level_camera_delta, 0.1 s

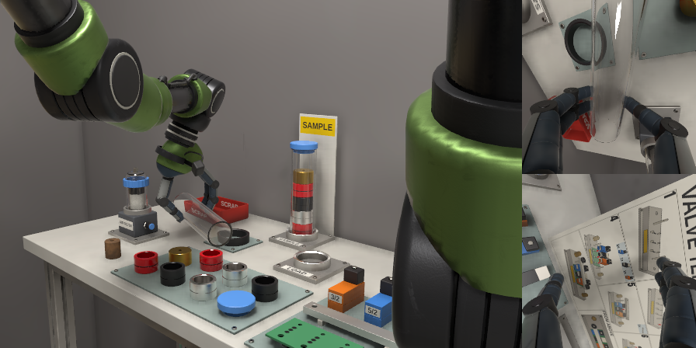R 282 162 648, 34 69 64, 63 -67 40, 126, tips 0 -75 146, 12 74 147, -12 74 147. L -137 277 995, 16 96 24, -84 26 -47, 42, tips 0 29 144, 12 -30 146, -12 -31 146. Camera 335, 0 20 98, 100 0 0

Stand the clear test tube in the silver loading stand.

R500500499500500500500i500500500m500500500 L528464483519507506485t500473490i500524493m500523493
